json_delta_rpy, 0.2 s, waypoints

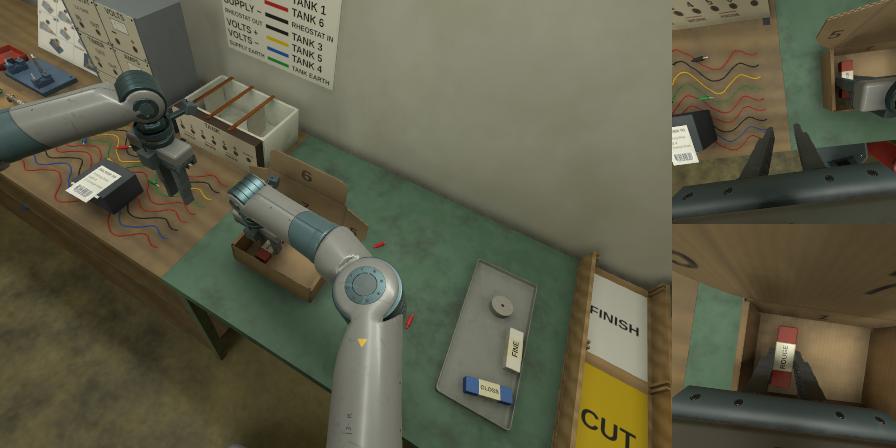R 690 160 887, 20 -3 -98, -15 -99 0, 33. L 641 363 1043, 1 0 -100, -12 -99 0, 36. Base. Camera 244 -118 1687, 59 14 -80, 36 -93 10

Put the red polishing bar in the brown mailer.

{"right": {"position": {"x": -0.9, "y": 0.1, "z": -4.2}, "rotation": {"roll": 0.0, "pitch": -0.3, "yaw": 0.0}, "grip": 0.38}, "left": {"position": {"x": -0.3, "y": 0.1, "z": 0.1}}}
